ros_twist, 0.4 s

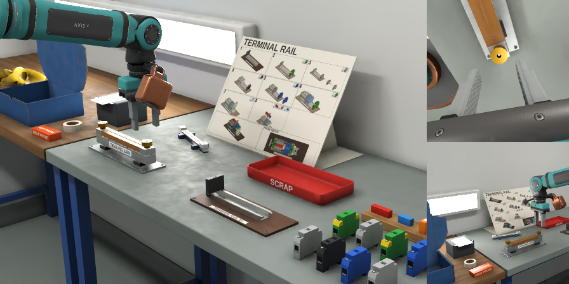R 526 -217 122, 0 0 -100, 76 -65 0, 46. Camera -1008 -910 635, 90 30 -32, 31 -95 -3

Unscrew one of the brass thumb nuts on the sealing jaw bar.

twist: {linear: {x: 0.012, y: 0.007, z: -0.088}, angular: {x: 0.00, y: 0.00, z: -0.29}}
gripper: {position: 0.038}
